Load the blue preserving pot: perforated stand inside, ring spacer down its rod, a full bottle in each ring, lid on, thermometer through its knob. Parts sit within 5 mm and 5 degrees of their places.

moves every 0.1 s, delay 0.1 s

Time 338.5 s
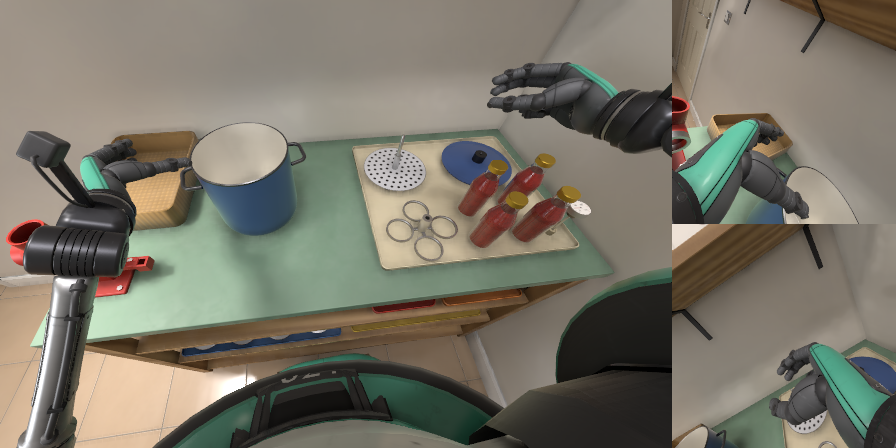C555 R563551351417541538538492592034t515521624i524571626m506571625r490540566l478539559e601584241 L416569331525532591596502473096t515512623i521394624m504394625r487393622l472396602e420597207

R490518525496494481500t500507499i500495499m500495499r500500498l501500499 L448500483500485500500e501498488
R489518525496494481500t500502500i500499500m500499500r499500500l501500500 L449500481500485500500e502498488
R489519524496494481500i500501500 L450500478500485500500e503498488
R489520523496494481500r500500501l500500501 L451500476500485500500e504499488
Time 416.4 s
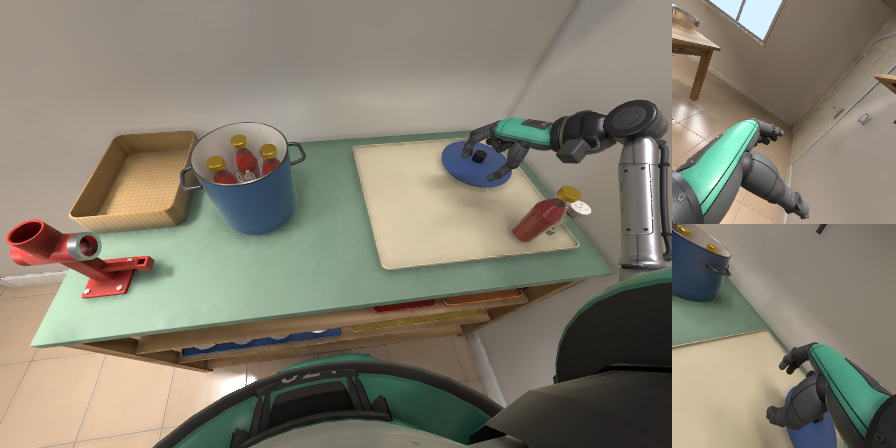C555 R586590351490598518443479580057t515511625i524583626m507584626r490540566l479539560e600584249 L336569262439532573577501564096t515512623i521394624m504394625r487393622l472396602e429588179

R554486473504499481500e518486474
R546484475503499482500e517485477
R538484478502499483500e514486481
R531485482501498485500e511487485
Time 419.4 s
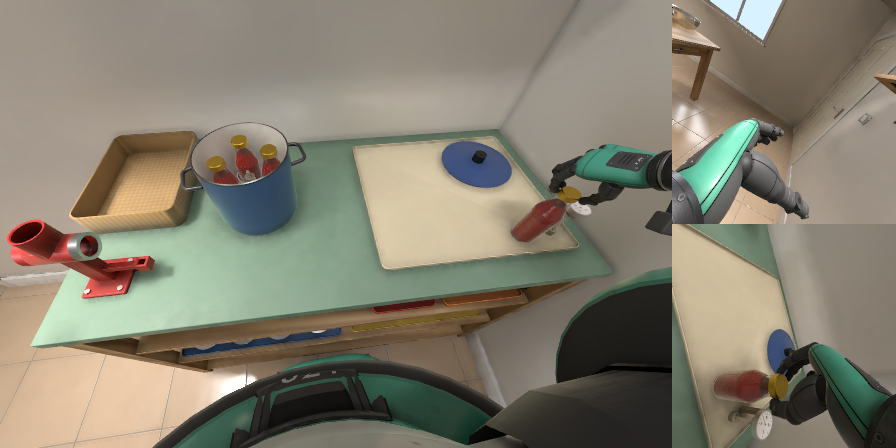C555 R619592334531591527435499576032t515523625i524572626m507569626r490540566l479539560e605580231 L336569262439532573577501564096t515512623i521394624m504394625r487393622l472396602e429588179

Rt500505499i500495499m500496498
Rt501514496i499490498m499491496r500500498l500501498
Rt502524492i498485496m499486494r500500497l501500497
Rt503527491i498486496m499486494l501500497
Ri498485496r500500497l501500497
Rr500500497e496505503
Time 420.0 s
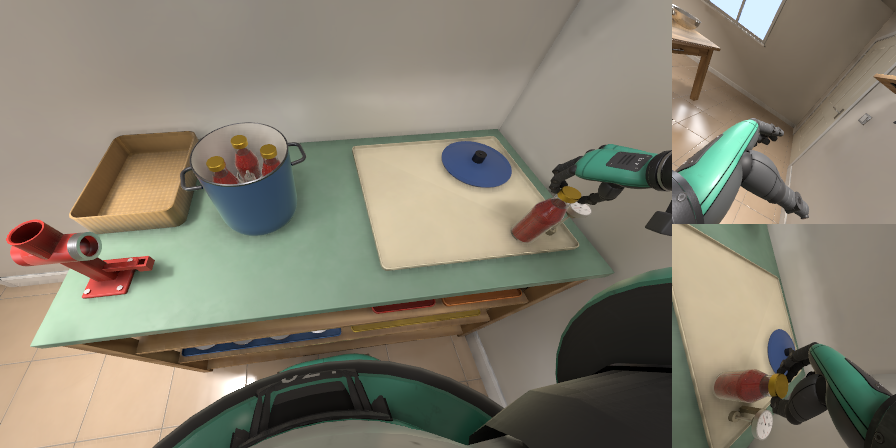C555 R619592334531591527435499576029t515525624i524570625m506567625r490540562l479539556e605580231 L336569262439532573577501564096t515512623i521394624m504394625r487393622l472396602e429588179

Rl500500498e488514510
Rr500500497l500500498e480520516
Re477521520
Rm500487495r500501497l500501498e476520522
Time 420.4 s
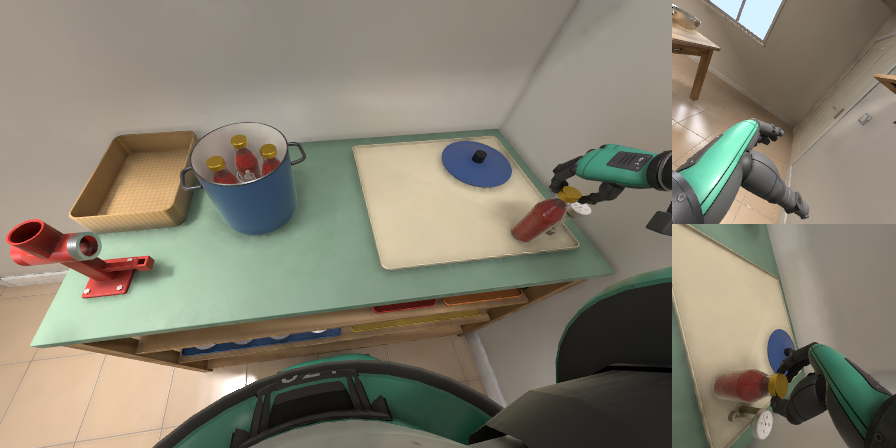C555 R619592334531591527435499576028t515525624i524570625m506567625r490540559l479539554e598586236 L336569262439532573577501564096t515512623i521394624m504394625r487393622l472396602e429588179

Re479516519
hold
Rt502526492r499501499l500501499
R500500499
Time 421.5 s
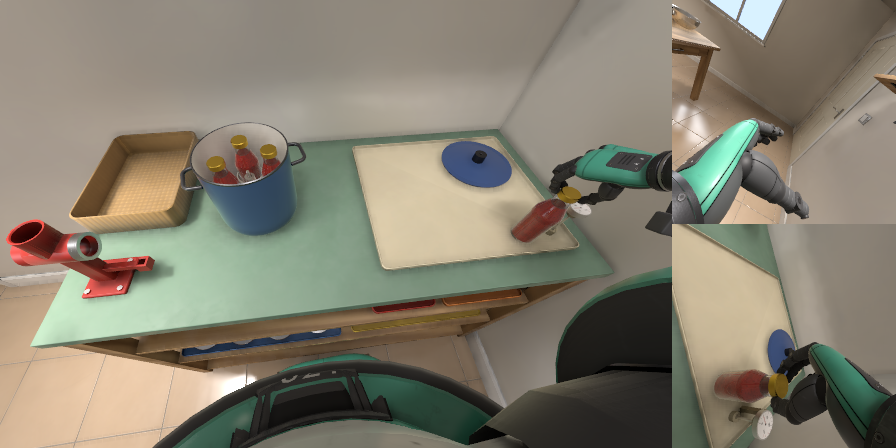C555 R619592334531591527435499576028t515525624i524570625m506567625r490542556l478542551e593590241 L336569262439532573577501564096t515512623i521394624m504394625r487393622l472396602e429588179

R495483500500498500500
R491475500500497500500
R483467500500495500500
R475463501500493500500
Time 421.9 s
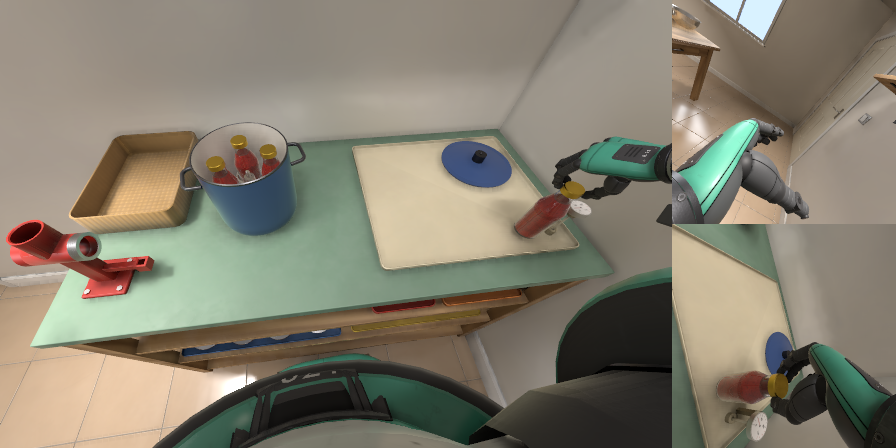C555 R617586334530591528433499575028t515525624i524570625m506567625r490542556l478542551e596588243 L336569262439532573577501564096t515512623i521394624m504394625r487393622l472396602e429588179

R466462502500491500500
R458464502500490500500
R452467502500489500500e513487513
R448471502500489500500e515485511
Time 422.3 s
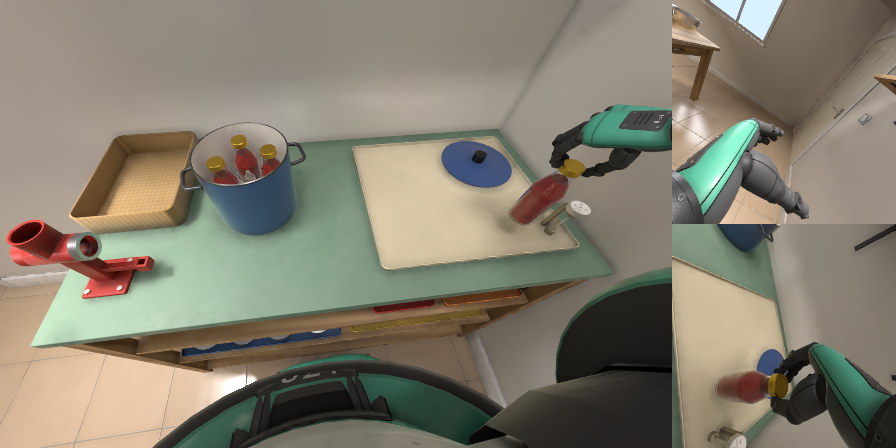C555 R602571335527591532425500566028t515525624i524570625m506567625r490542556l478542551e600584250 L336569262439532573577501564096t515512623i521394624m504394625r487393622l472396602e429588179

R445476502500489501500e512486514
R444479502500489501500
R443481503500489501500
R442482503500489500500
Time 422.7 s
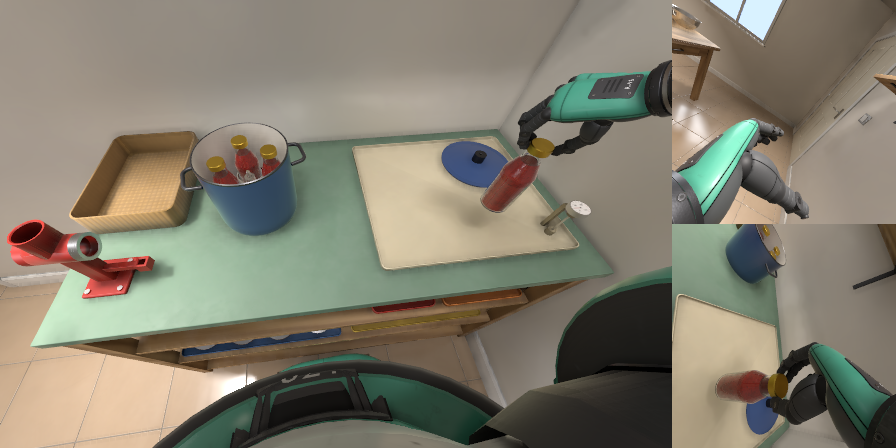C555 R580562336522591535416500553028t515525624i524570625m506567625r490542556l478542551e604578257 L336569262439532573577501564096t515512623i521394624m504394625r487393622l472396602e429588179

R441483503500489501500
R442484503500489501500
R442485503501488501500e497484533
R442485503501488501500e491486537
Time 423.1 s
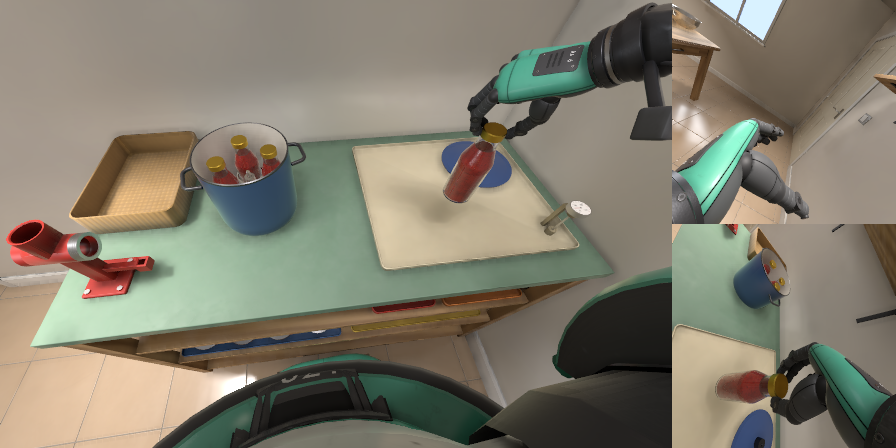C555 R557557337517591537408501540028t515525624i524570625m506567625r490542556l478542551e606570268 L336569262439532573577501564096t515512623i521394624m504394625r487393622l472396602e429588179

R440485504500489502500e484487540
R440486504500489502500e478488541
R440486504500489501500e471491541
R441486503501489501500t501526491m500488496r500501500e465493540
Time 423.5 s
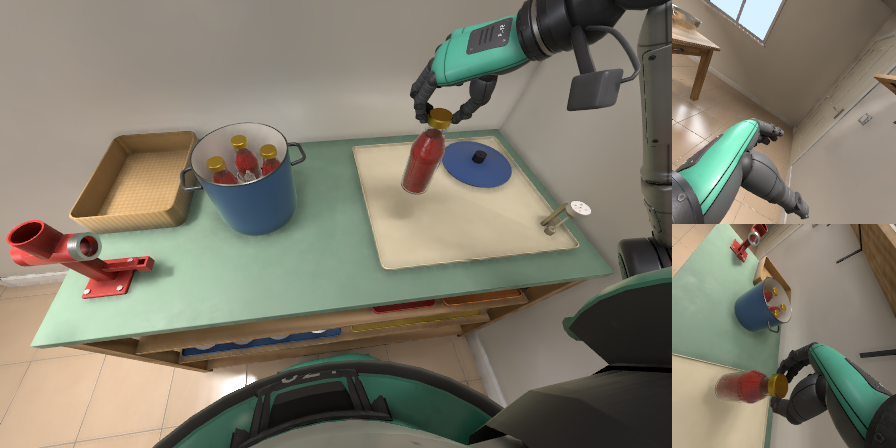C555 R533552338511591539403501525028t515525624i524570625m506567625r490542556l478542551e598565285 L336569262439532573577501564096t515512623i521394624m504394625r487393622l472396602e429588179

R440485504501489501500e460493538
R440486503500488501500
R439486503500488501500
R440486503501489502500
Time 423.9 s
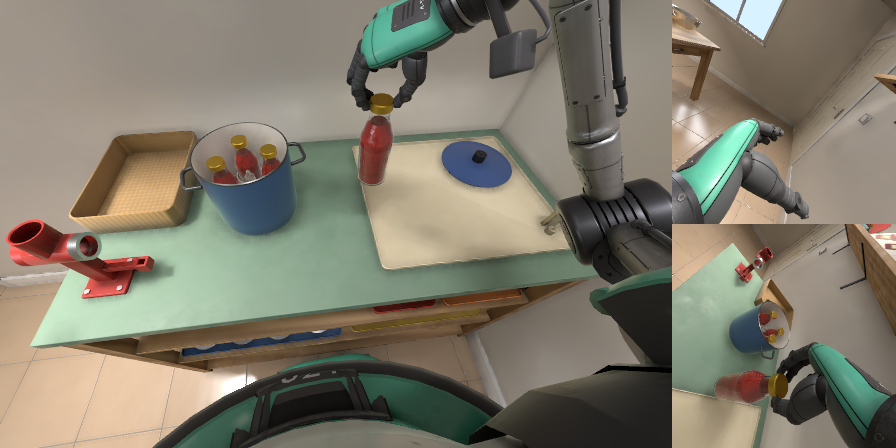C555 R510547340505592540401501510028t514525624i524570625m506567626r490543556l478542551e581561299 L336569262439532573577501564096t515512623i521394624m504394625r487393622l472396602e429588179

R440487504501489502500
R440488503501488501500
R440490503500488501500
R440491503500489501500
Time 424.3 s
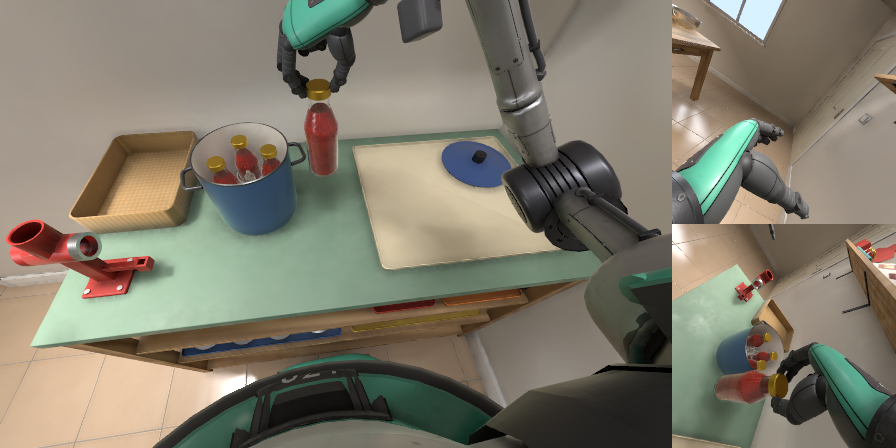C555 R486543341499591541400501494028t514525624i524570625m506567626r490543556l478542551e564556307 L336569262439532573577501564096t515512623i521394624m504394625r487393622l472396602e429588179

R442493503501490501500
R446495503501490501500e467481507
R454497502501491501500e478479506
R464498502501493502500e486479505
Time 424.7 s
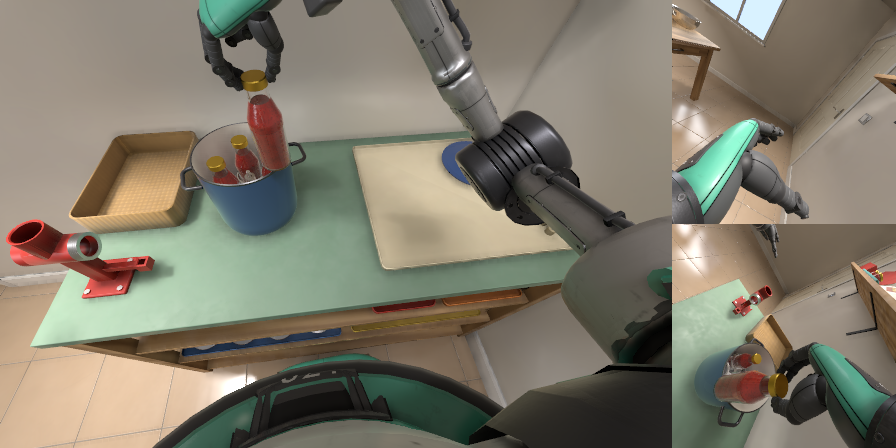C555 R464541342493592539402501481028t514525624i524570625m506567626r490543556l478542551e550548310 L336570262439532573577501564096t515512623i521394624m504394625r487393622l472396602e429588179

R475499501501495501500e490487503
R484499501500497501500e491493501
R491499500500498501500e494498500
R495498500
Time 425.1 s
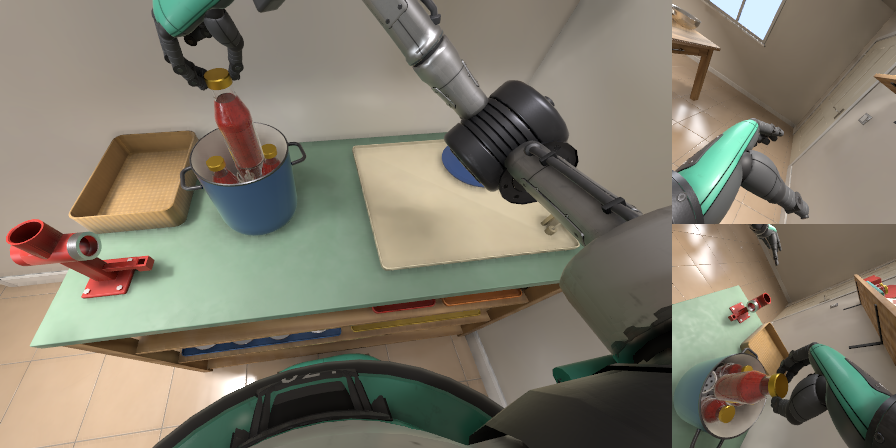C555 R454542343490592539403501475028t514525624i524570625m506567626r490543556l478542551e546544311 L336569262439532573577501564096t515512623i521394624m504394625r487393622l472396602e429588178

hold
hold
hold
hold
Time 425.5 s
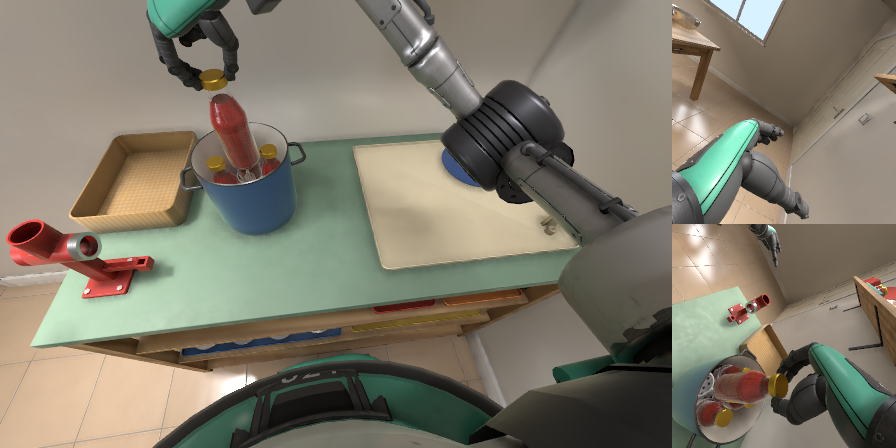C555 R453542343490591539403500474028t514525624i524570625m506567626r490543556l478542551e546544311 L336569262439532573577501564096t515512623i521394624m504394625r487393622l472396602e429588179

hold
hold
Rt503526492m500487495
hold
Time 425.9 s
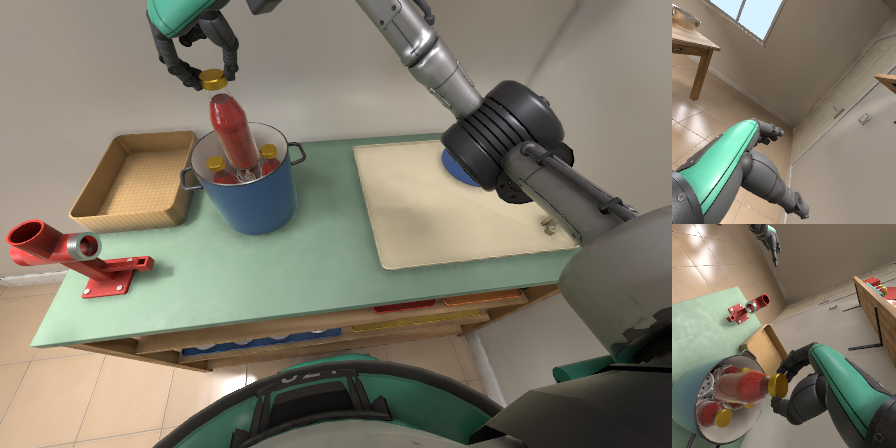C555 R453542343490591539403500474028t514525624i524570625m506567626r490543556l478542551e546544311 L336569262439532573577501564096t515512623i521394624m504394625r487393622l472396602e429588178

hold
R500500499
R500505499499500500500
R499514499498500500500
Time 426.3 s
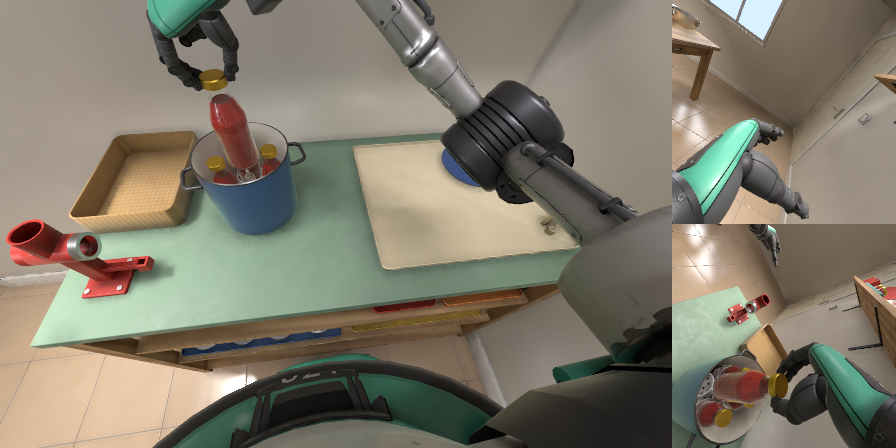C555 R453542343490591539403500474028t515525624i524570625m507567626r490543556l478542551e546545311 L336569262439532573577501564096t515512623i521394624m504394625r487393622l472396602e429588179

R499524500498500500500
R498535500498500500500
R499543500
R500546499499500501500
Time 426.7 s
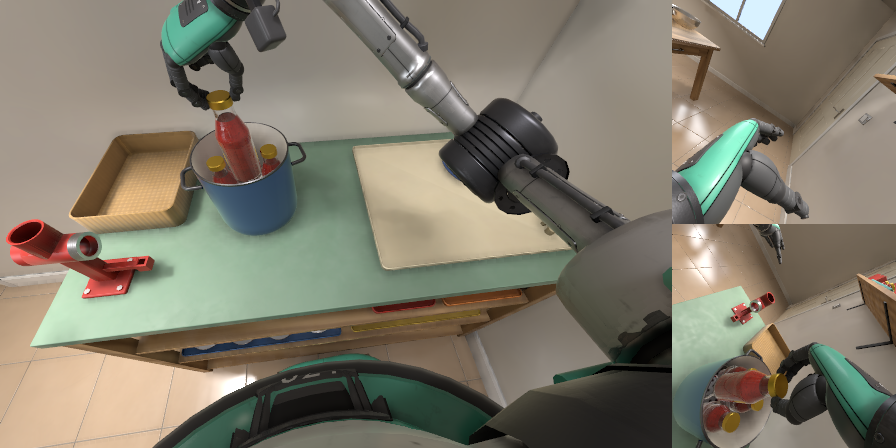C555 R453554343490593536403499474028t515525624i524570625m507567626r490543556l478542551e548552309 L336569262439532573577501564096t515512623i521394624m504394625r487393622l472396602e429588179

R500545499
R500539499
R501533499
R501527499
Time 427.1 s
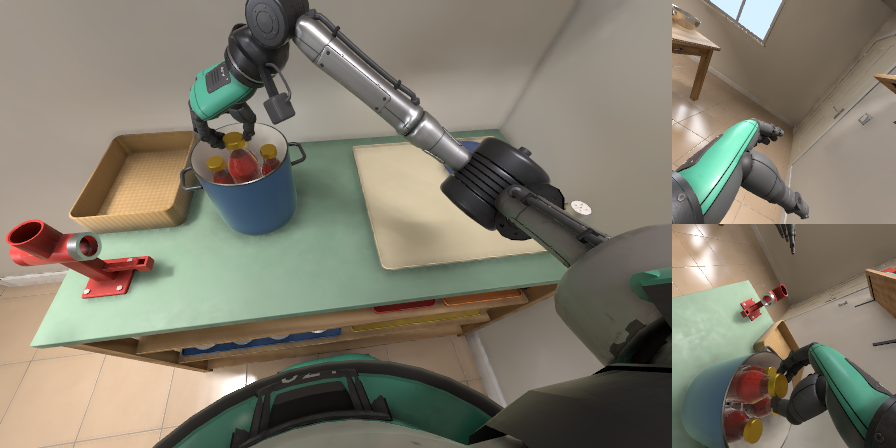C555 R452572343489593536403498474028t515525624i524570625m507567626r490543556l478542551e551561305 L336569262439532573577501564096t515512623i521394624m504394625r487393622l472396602e429588178

R501526498
R501526499
R501525499
R501520499
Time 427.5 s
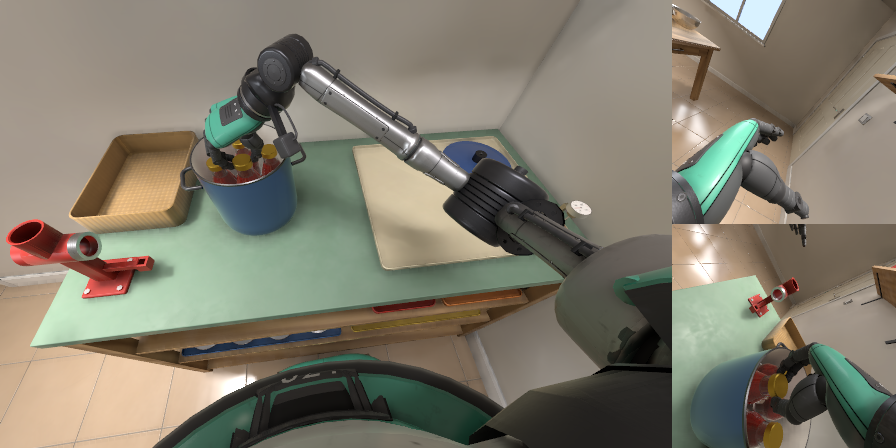C555 R453583343489593536403498474028t515525624i524570625m507567626r490543556l478542551e553566303 L336569262439532573577501564096t515512623i521394624m504394625r487393622l472396602e429588179

R501515499
R500508500
R500504499
R500500499
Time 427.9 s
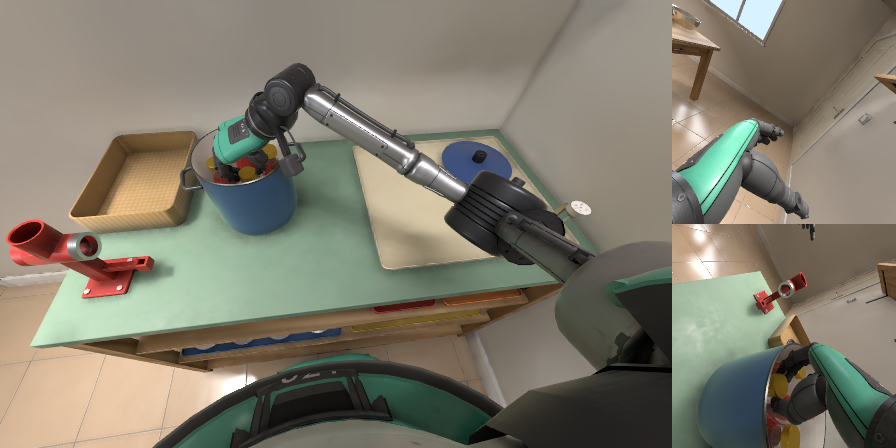C555 R453589343489593536403498474028t515525624i524570625m507567626r490543556l478542551e554568302 L336569262439532573577501564096t515512623i521394624m504394625r487393622l472396602e429588179

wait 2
R500501500t502514497i499492499m500493498
Rt501500500i500499500m500499500
R500501500500500499500t500499500i500501500m500501500
R501501500t500499500i500502500m500502500
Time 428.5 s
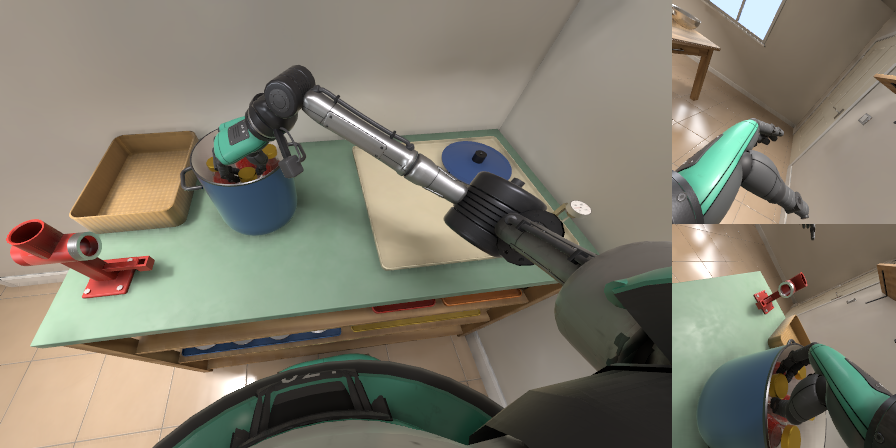C555 R453589343489593536403498474032t514523624i524570626m507568626r490543556l478542551e554568302 L336569262439532573577501564096t515512623i521394624m504394625r487393622l472396602e429588179

Rt500499500i500502500m500502500
Rt500498500i500503500m500503500
Rt500495500i500507500m500508500r500498503l500499503
Ri500505500r500499503
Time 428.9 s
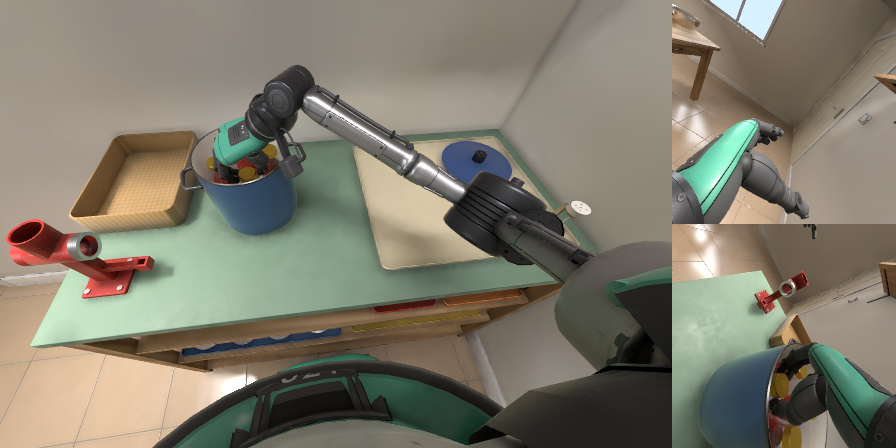C555 R453590343489593536403499474038t514520624i524575626m507572626r490543557l478542551e554568302 L336569262439532573577501564096t515512623i521394624m504394625r487393622l472396602e429588179

Ri500501500m500504500r500498506l501498506
Rt501499500r500500504l500499503
Rm500499499r500500504l500500503
Rr500500502l500500502
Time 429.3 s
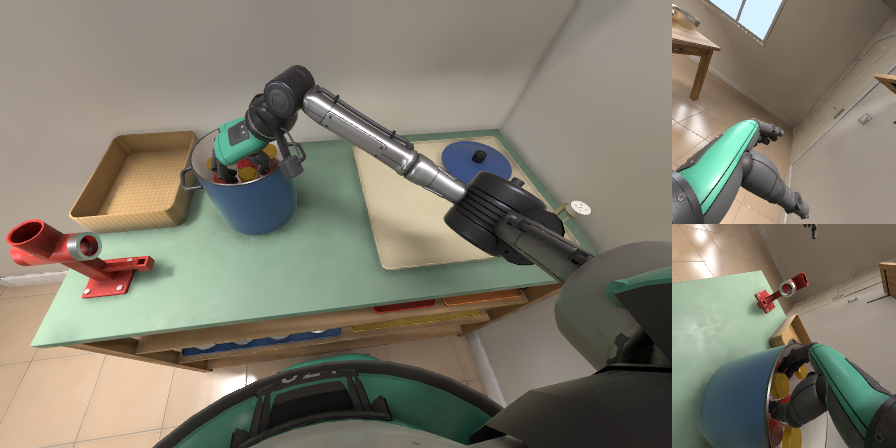C555 R453589343489593536403499474043t515518624i524576626m507576625r490541563l478540557e554568302 L336569262439532573577501564096t515512623i521394624m504394625r487393622l472396602e429588179

Rr500500502
Rr500500502
Rr500500502l501500501
R500499500t500498500i499503499m500503500r500499501
R500496500t500494500i499506499m500506500r500499501
R500490500i500506500l500499501
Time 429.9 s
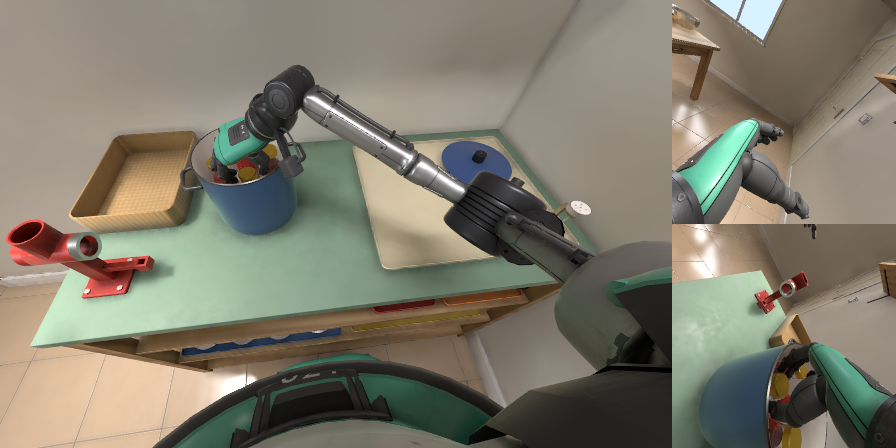C555 R453589343489593536403499474048t515516624i523578625m507578625r490541566l479540559e554568302 L336569262439532573577501564096t515512623i521394624m504394625r487393622l472396602e429588179

R502480501500502500500
R506470502500504500500
R516463506500507500500
R526462509501510500500
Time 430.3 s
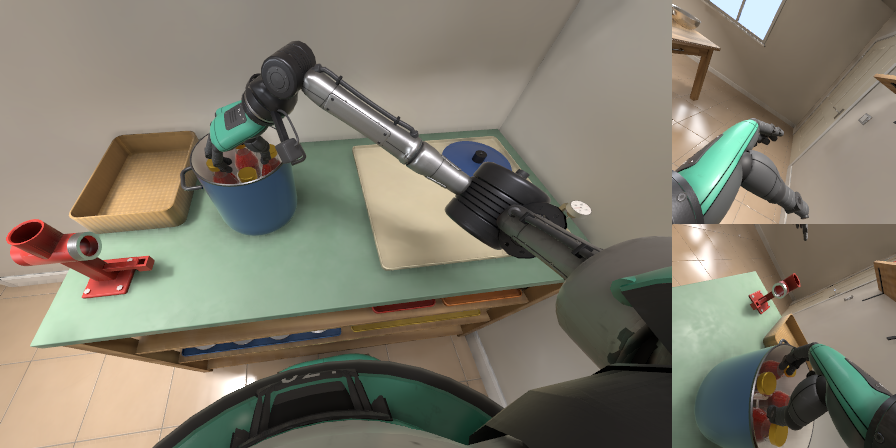C555 R456579344491593537402499479055t515512624i524582626m507582625r490540566l478539560e555564304 L336569262439532573577501564096t515512623i521394624m504394625r487393622l472396602e429588179

R538469514501513499500
R546479516500515499500
R552491518500515499500
R554500519501515499500
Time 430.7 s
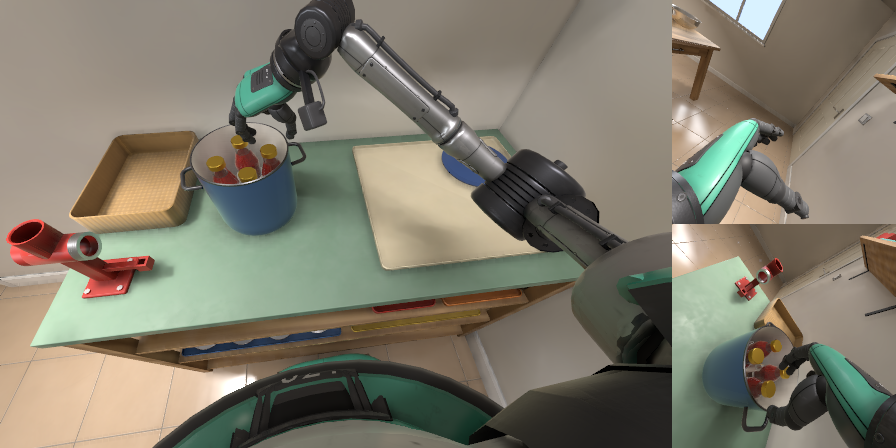C555 R473569350499592538400499498055t515512624i524582626m507582625r490540566l478539560e566562304 L336569262439532573577501564096t515512623i521394624m504394625r487393622l472396602e429588179

R555506520501515499500
R554510520500515499500
R554513519500515499500
R553514519501515499500e535499483
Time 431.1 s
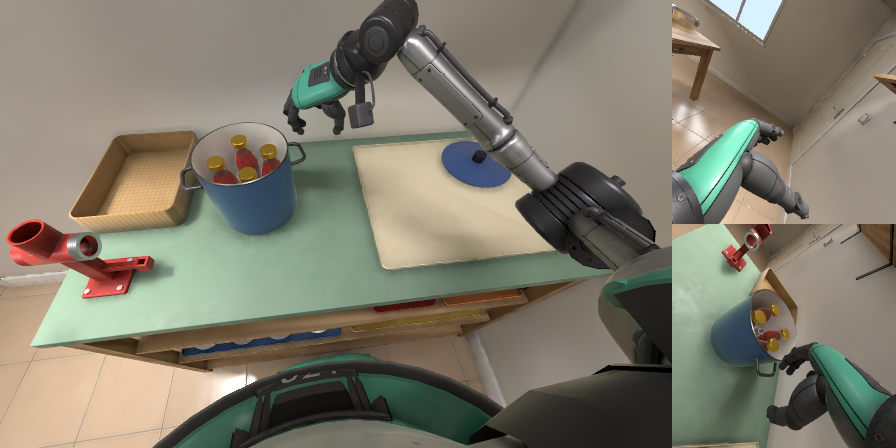C555 R495573358508592538402500519055t515512624i524582626m507582625r490540566l478539560e581563298 L336569262439532573577501564096t515512623i521394624m504394625r487393622l472396602e429588179

R553515519501515499500
R553515519501515499500
R553516519501515499500
R553516519501515499500
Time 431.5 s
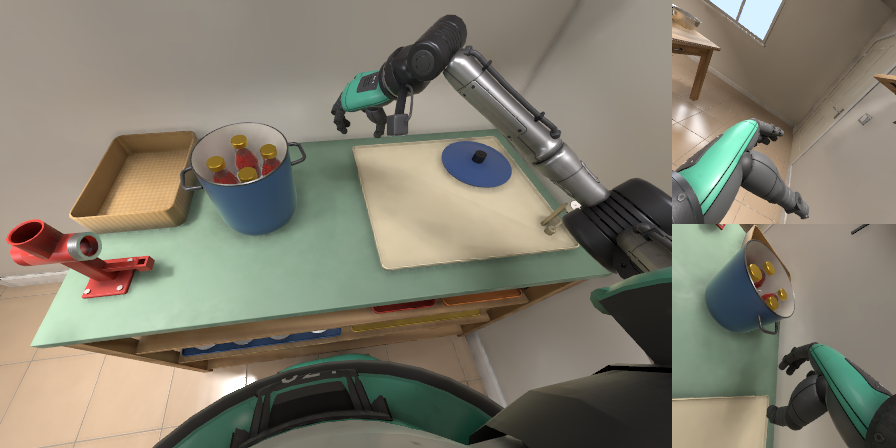C555 R517579366516591537408500539055t515512624i524582626m507582625r490540566l478539560e593562291 L336569262439532573577501564096t515512623i521394624m504394625r487393622l472396602e429588179

R553516519500515499500
R554516519501515499500
R554516520501515499500
R553517519501515499500
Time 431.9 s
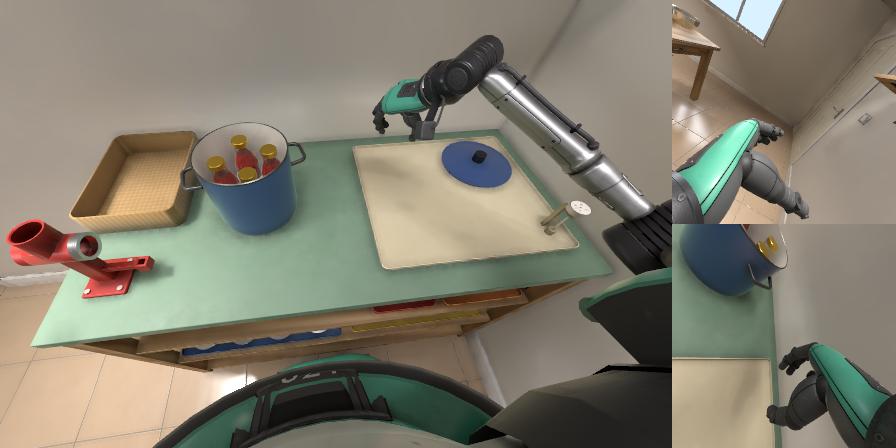C555 R539586374524591534418501558055t515512624i524582626m507582625r490540566l478539560e601561284 L336569262439532573577501564096t515512623i521394624m504394625r487393622l472396602e429588179

R553516519501515499500
R553517519501515499500
R553516520501515499500
R553517519501515499500
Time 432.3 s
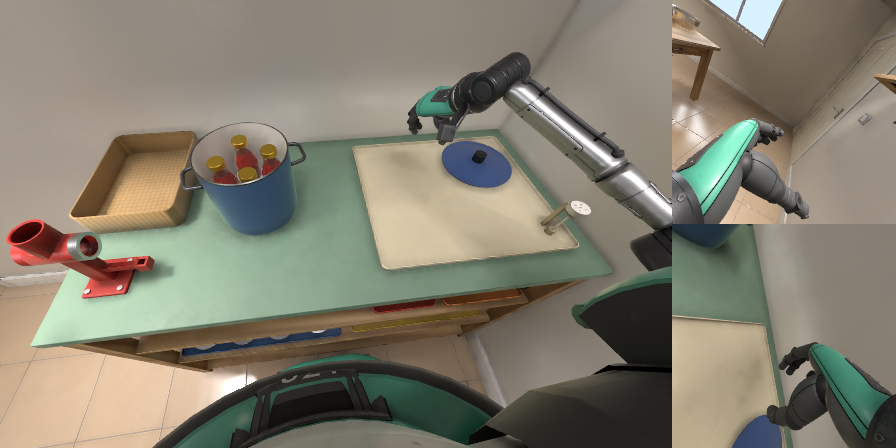C555 R560593382532591528432501574055t515512624i524582626m507582625r490540566l478539560e605560280 L336569262439532573577501564096t515512623i521394624m504394625r487393622l472396602e429588179

R553516519501515499500
R553517519501515498500
R553517519501515499500
R552517519501515499500
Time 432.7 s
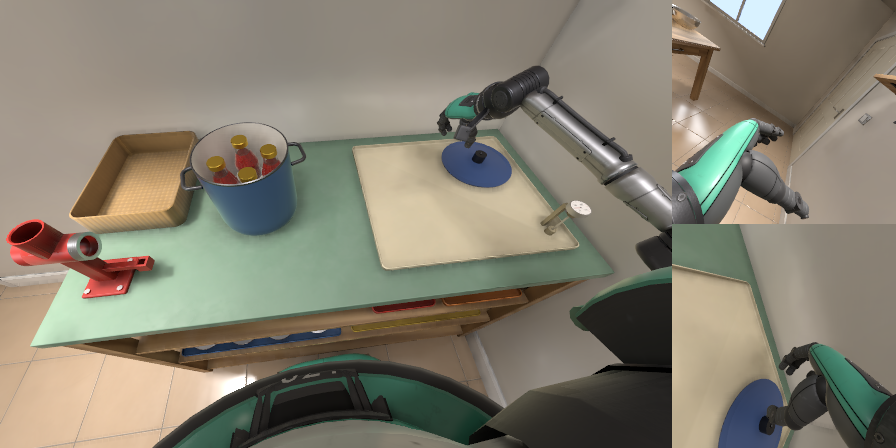C555 R582599390538590522449501586055t515512624i524582626m507582625r490540566l478539560e605560280 L336569262439532573577501564096t515512623i521394624m504394625r487393622l472396602e429588179

R552516519501515499500
R550516519501514499500
R544514517501513499500
R536512513501510499500
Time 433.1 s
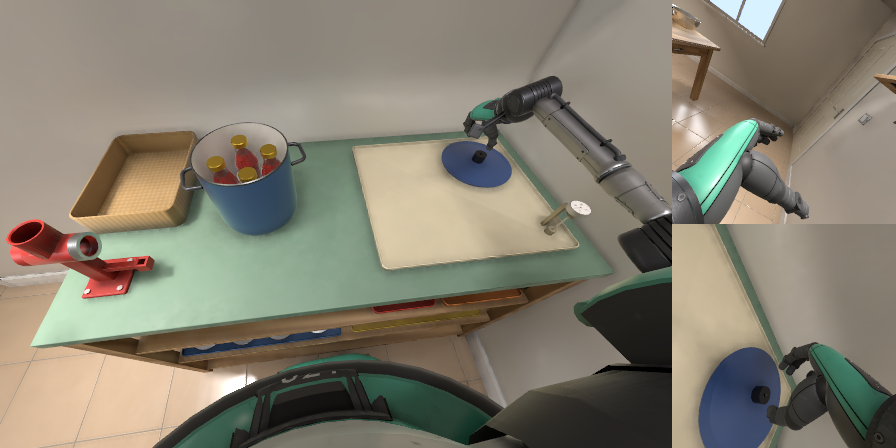C555 R602606397542590514467501594055t515512624i524582626m507582625r490540566l478539560e601561284 L336569262439532573577501564096t515512623i521394624m504394625r487393622l472396602e429588179

R524507509501507499500
R513503505501504499500
R505500503
R501500501
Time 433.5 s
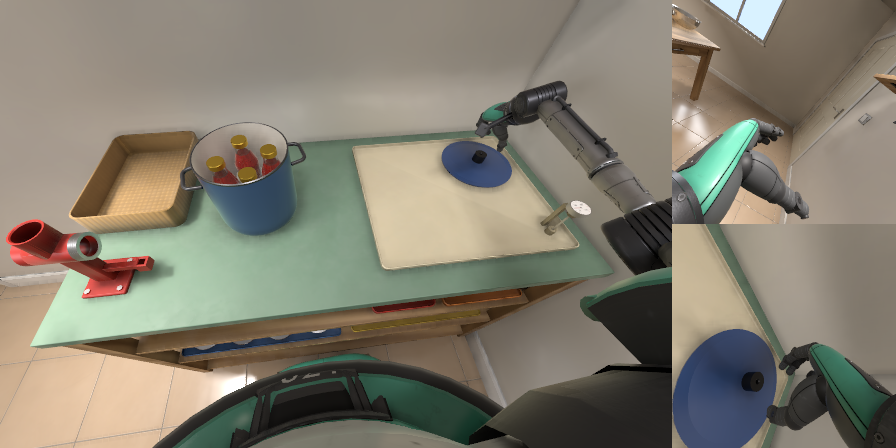C555 R610608399544589512474500597055t515512624i524582626m507582625r490540566l478539560e599561287 L336569262439532573577501564096t515512623i521394624m504394625r487393622l472396602e429588179

hold
hold
hold
R499503500
R498507500
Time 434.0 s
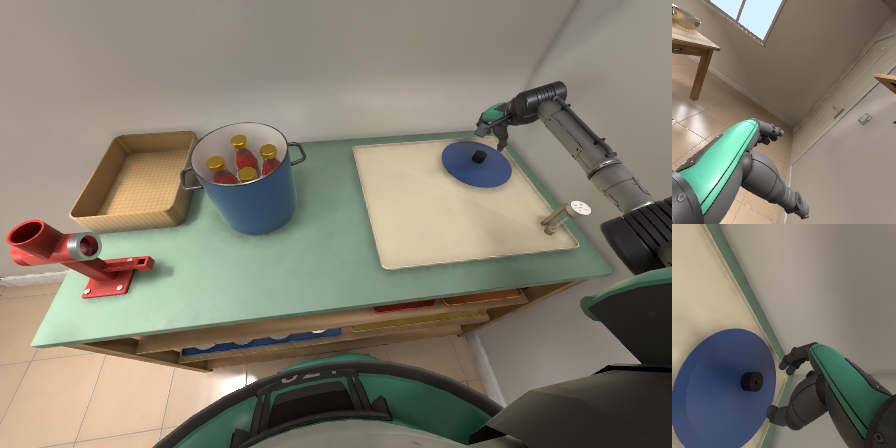C555 R610608399544589512474500597055t515512624i524582626m507582625r490540566l478539560e599561287 L336569262439532573577501564096t515512623i521394624m504394625r487393622l472396602e429588179

R497515500
R497519501
R497518501
R498511500
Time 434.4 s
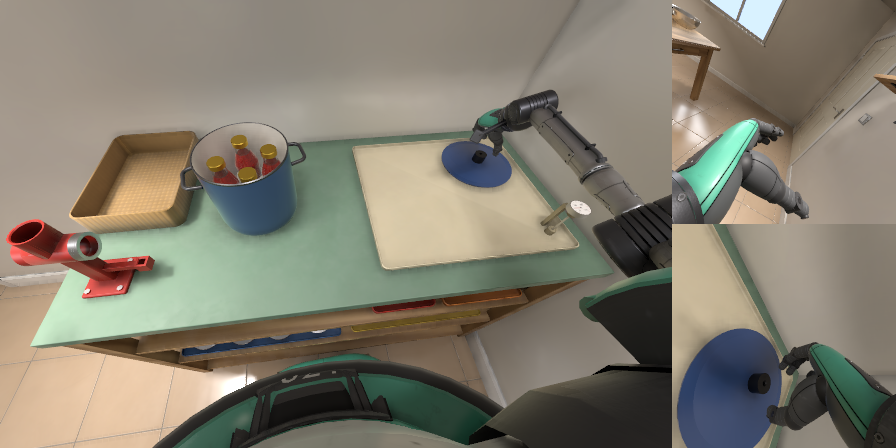C555 R609614400544589512474500597055t515512624i524582626m507582625r490540566l478539560e597563287 L336569262439532573577501564096t515512623i521394624m504394625r487393622l472396602e429588179

R499505500
hold
hold
hold
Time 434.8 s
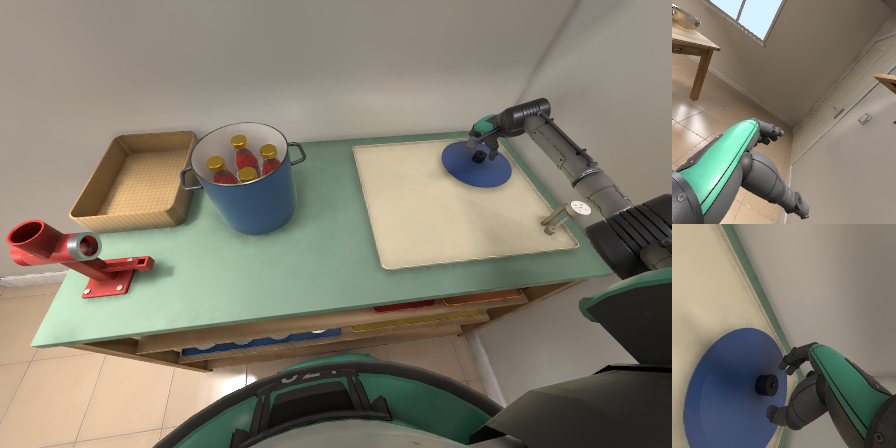C555 R608617400544589512474500597055t515512624i524582626m507582625r490540566l478539560e596564288 L336569262439532573577501564096t515512623i521394624m504394625r487393622l472396602e429588179

R500502500t500507500i500495500m500495500
R500506500
R501512499i500495500m500495500
R501515499t500504500i500494500m500495500
R501514500t500504500m500495500
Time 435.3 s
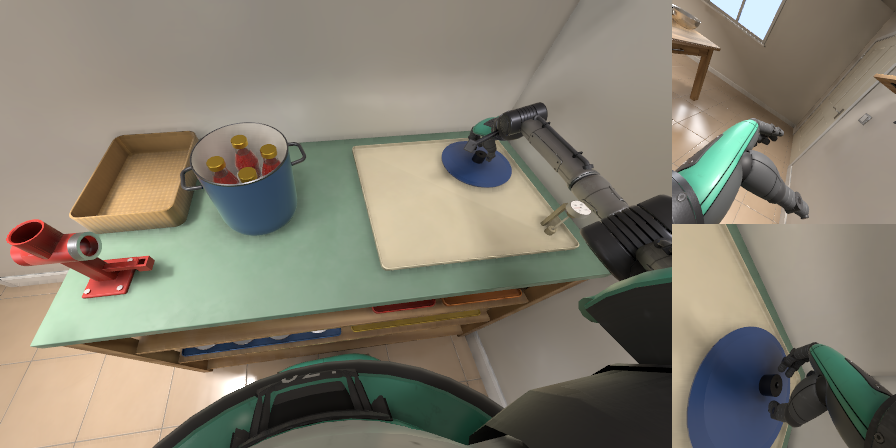C555 R608621400544589512474500597042t515519624i524576626m507576625r490540566l478539560e595565288 L336569262439532573577501564096t515512623i521394624m504394625r487393622l472396602e429588179

R500509500i500494500m500495500
R500504500t500504500i500494500m500495500
R500501500500500499500t500504500i500494500m500495500
Rt500504500i500494500m500495500
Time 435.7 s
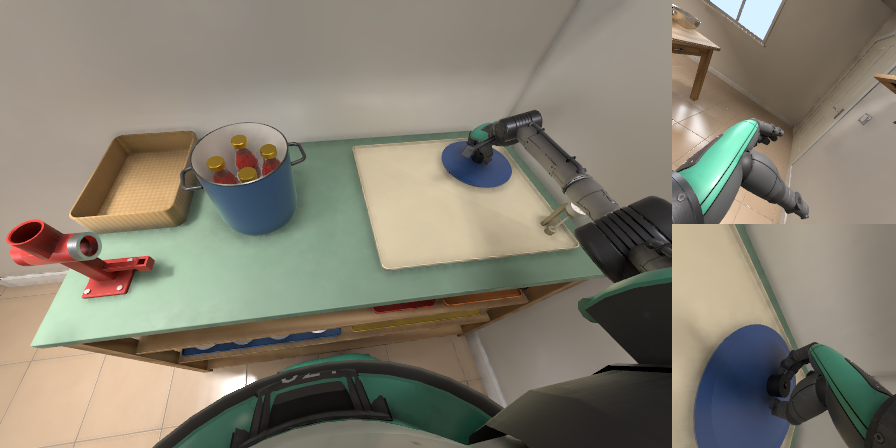C555 R608623400544589512474500596031t515523624i524570626m507569625r490540566l478539560e594565288 L336569262439532573577501564096t515512623i521394624m504394625r487393622l472396602e429588179

R501501499t500504500i500493500m500495500
Rt500505500i500499499m500495500
Rt500501500i499496499m500499500
Rt501513497i499490498m499495498r500500499l500500499
Rt502524492i498484496m499489495r500500497l501500497
Rt503532488i498480494m499485493
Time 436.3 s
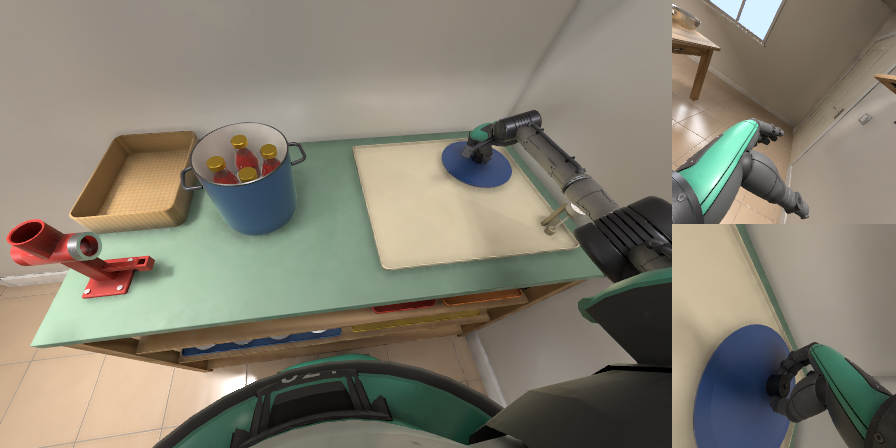C555 R608623400544589512474500596025t515527625i524568626m506566625r490540566l478539559e594565288 L336569262439532573577501564096t515512623i521394624m504394625r487393622l472396602e429588179

R501501499r500500497l501501497
R501499499t504531488i497479493m500485494r500500497l501501497
R499494499
R498487499499499500500r500500497l500500498
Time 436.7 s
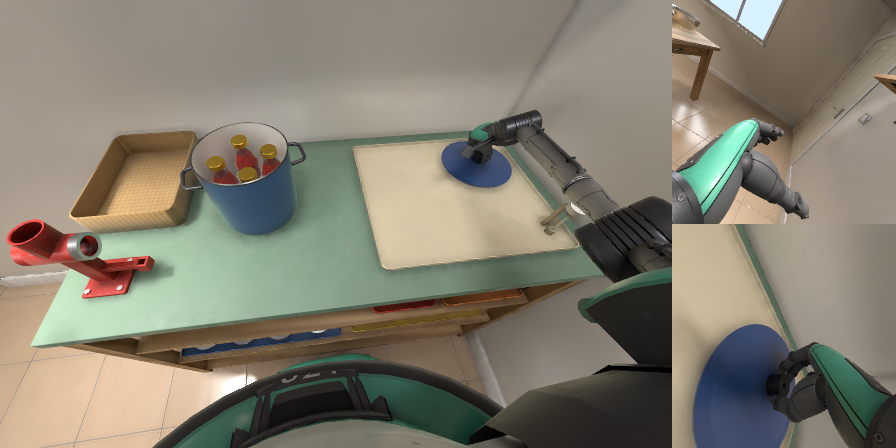C555 R608623400544589512474500596023t515528624i524567626m506564625r490540561l479540555e595565288 L336569262439532573577501564096t515512623i521394624m504394625r487393622l472396602e429588179

R493476498500497500500e511492496
R487468497500496500500t502532487r500501497l500500498e514490494
R479462494500494500500
R471460492500493500500
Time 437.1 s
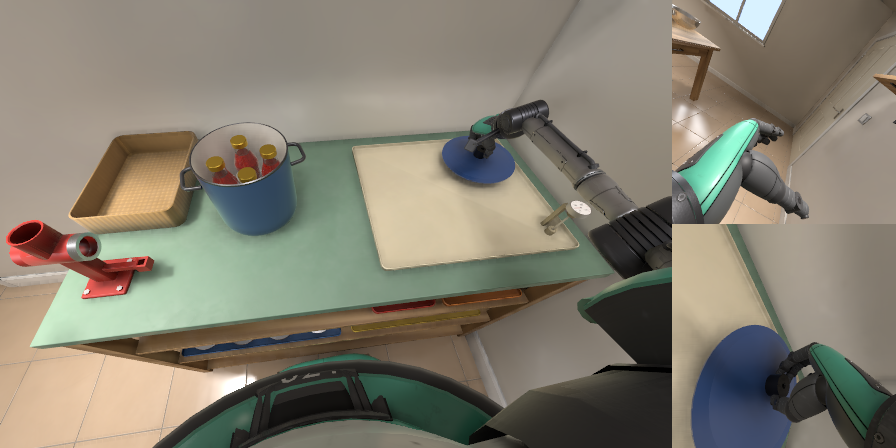C555 R605614399544589514470500595023t516527624i524567626m507564625r490541558l479540553e599562285 L336569262439532573577501564096t515512623i521394624m504394625r487393622l472396602e429588179

R463460490500491500500r499501498l500501499
R455463489500490500500
R450466487500490501500
R446470486500490501500r500501499l500501499
